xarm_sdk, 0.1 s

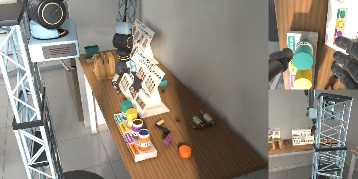R 411 55 191, 4 0 -100, 99 11 4, 75, tips 0 -49 176, 30 48 178, 0 49 178, -30 48 178. Base. Camera 157 -1294 969, 18 85 -50, 97 -23 -3
arm.set_servo_cartesian([410.8, 54.9, 190.9, 177.9, 0.1, 96.4])
arm.set_gripper_position(418)
arm.move_thumb(0.0, -49.5, 175.5)
arm.move_index(30.3, 47.9, 178.2)
arm.move_middle(0.0, 48.8, 177.9)
arm.move_ring(-30.3, 48.4, 178.1)
base.move(0.0, 0.0, 0.0)

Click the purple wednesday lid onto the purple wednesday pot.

arm.set_servo_cartesian([429.6, 100.8, 216.3, 177.8, 0.1, 96.9])
arm.set_gripper_position(415)
arm.move_thumb(0.0, -49.8, 175.5)
arm.move_index(30.3, 47.6, 178.3)
arm.move_middle(0.0, 47.8, 178.0)
arm.move_ring(-30.3, 48.6, 178.3)
